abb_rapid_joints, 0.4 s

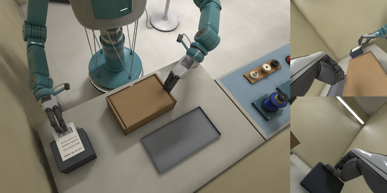R joints 25 29 -7 81 -22 10 53, 676 -338 84, 87 15 -46, 46 8 89, 0, tips 15 42 123, 22 52 125, 3 52 125. L joints 80 30 -66 71 101 -39 -29, 668 59 149, 17 -43 -88, -56 70 -45, 0, tips 15 -41 124, 21 -51 125, 4 -49 125. Torso joints 241. Base. Camera 955 -174 742, -41 21 -88, 34 94 7
T_ROB_R: MoveAbsJ [25.4,29.5,-7.4,81.2,-21.9,9.8,53.1], vmax, fine, tool0;
T_ROB_R: g_MoveTo 0.0;
T_ROB_R: Set_thumb [15.2,41.8,123.1];
T_ROB_R: Set_index [21.5,51.9,125.4];
T_ROB_R: Set_middle [3.2,52.4,125.0];
T_ROB_L: MoveAbsJ [80.0,29.6,-65.8,70.6,101.3,-38.7,-28.9], vmax, fine, tool0;
T_ROB_L: g_MoveTo 0.0;
T_ROB_L: Set_thumb [14.7,-40.6,123.6];
T_ROB_L: Set_index [21.1,-50.6,125.1];
T_ROB_L: Set_middle [4.4,-48.9,124.6];
Set_torso [241.1];
Set_base [0.0,0.0,0.0];

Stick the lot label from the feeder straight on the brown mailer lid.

T_ROB_R: MoveAbsJ [25.3,37.2,-10.8,90.7,-18.4,0.8,57.5], vmax, fine, tool0;
T_ROB_R: Set_thumb [18.6,68.4,110.2];
T_ROB_R: Set_index [18.9,31.3,115.1];
T_ROB_R: Set_middle [4.4,41.9,118.9];
T_ROB_L: MoveAbsJ [80.0,29.5,-65.8,70.5,101.3,-38.7,-29.0], vmax, fine, tool0;
T_ROB_L: Set_thumb [14.7,-44.1,122.5];
T_ROB_L: Set_index [21.4,-48.0,124.3];
T_ROB_L: Set_middle [4.4,-48.4,124.3];
Set_base [-0.1,0.1,0.0];
